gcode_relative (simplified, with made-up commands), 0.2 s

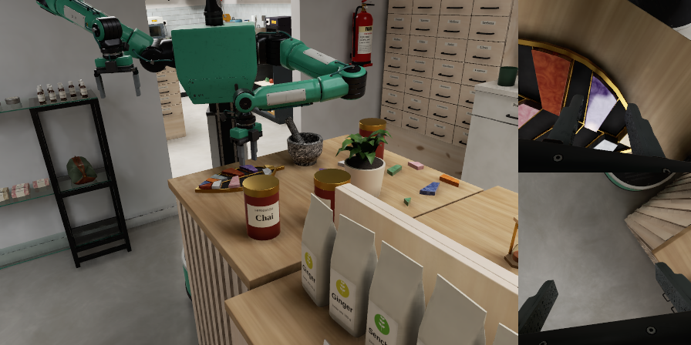R 393 -312 289, 0 0 -100, 0 100 0, 110. L 462 110 48, 0 0 -100, -71 70 0, 47. Base. Camera 1763 156 581, -91 -1 -41, 2 100 -5

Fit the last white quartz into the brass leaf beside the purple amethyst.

T1 G91 G1 X0.2 Y-0.3 Z-0.1
T2 G91 G1 X0.9 Y29.8 Z30.9 A0.0 B0.0 C5.5 S83.4
